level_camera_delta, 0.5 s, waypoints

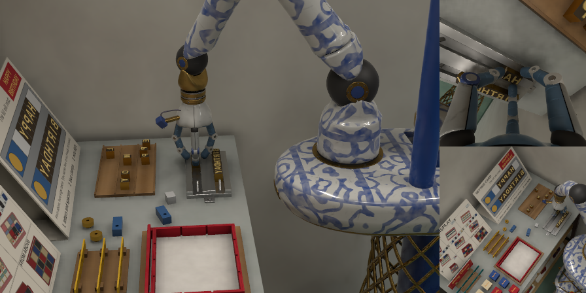R -73 815 1543, 0 100 -1, -5 1 100, 32, tips 0 -24 147, 20 12 147, -21 12 147. Base. Camera 851, -1 46 89, 100 2 0

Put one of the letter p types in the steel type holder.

R496479496500500500495t500502499i497498500m503498499 B500500500
